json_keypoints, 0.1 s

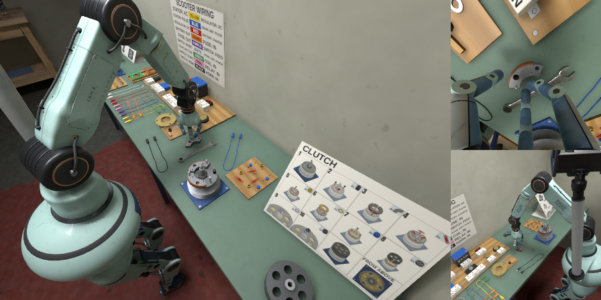R 425 144 59, 0 0 -100, 40 -92 0, 31, tips 0 -50 147, 9 5 147, -9 5 147. Base. Camera 109 -535 736, 41 55 -73, 79 -61 -2
{"arm": {"points": [425.5, 143.7, 178.6, 414.8, 167.0, 58.6, 435.2, 120.2, 58.6], "thumb": [0.0, -50.3, 146.8], "index": [8.7, 4.8, 146.6], "middle": [-8.9, 5.1, 146.8]}, "base": [0.0, 0.0, 0.000]}

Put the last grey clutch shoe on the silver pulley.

{"arm": {"points": [425.1, 140.8, 172.6, 420.0, 166.0, 52.6, 429.0, 115.6, 52.6], "thumb": [0.0, -50.2, 146.8], "index": [8.9, 5.4, 146.6], "middle": [-8.6, 5.0, 146.6]}, "base": [-0.1, 0.0, 0.000]}
